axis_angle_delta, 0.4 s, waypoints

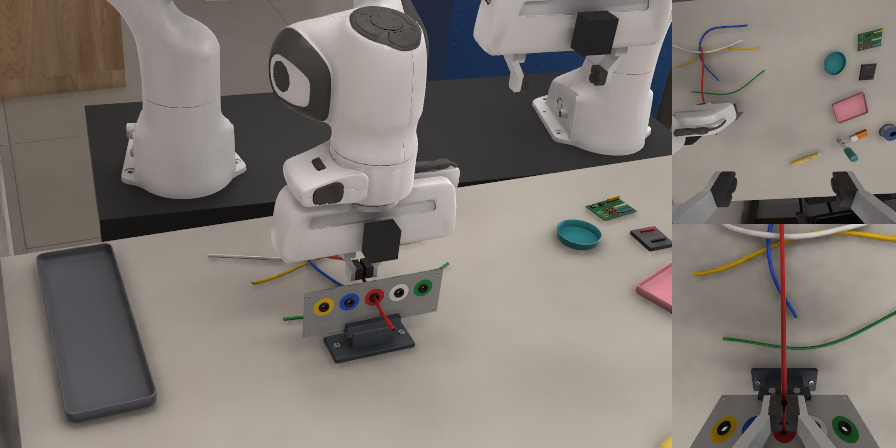R 494 -225 860, -1 0 -100, -7 100 0, 3. L 485 -21 1071, 0 0 -100, 0 100 0, 80. Camera 1241 -509 1445, -79 27 -55, 28 96 6

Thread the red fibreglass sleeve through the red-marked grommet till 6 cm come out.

right position: 2.1 0.2 -0.1; rotation: 0.48 -0.88 -0.04 0.2; gripper: 0.0
left position: 0.0 0.0 0.0
